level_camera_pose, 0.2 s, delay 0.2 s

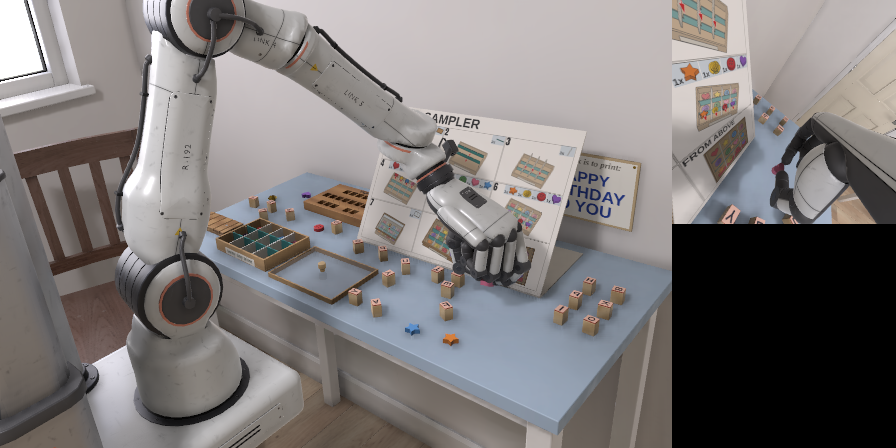R 212 573 912, 2 100 -3, 77 -4 -64, 4, tips 24 47 155, 25 82 157, 9 63 95, -14 59 85, -30 58 77. Base. Camera 623, -4 43 90, 100 8 0
R553643478502600497577496436004t500500500i500500500m500500500r500500500l500500500 B500500500

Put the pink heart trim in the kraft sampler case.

R533639492502600497583497444000t500505498i501495498m500501496r500501497l500501497
